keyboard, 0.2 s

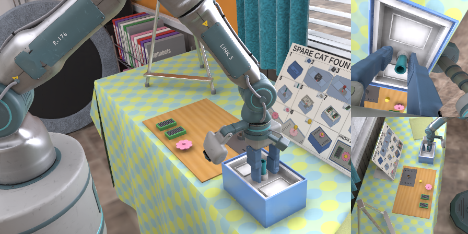R 136 642 785, -1 100 1, -88 0 -47, 38. Camera 726, -6 49 87, 99 13 0

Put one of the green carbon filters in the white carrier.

> a2 r9 w1
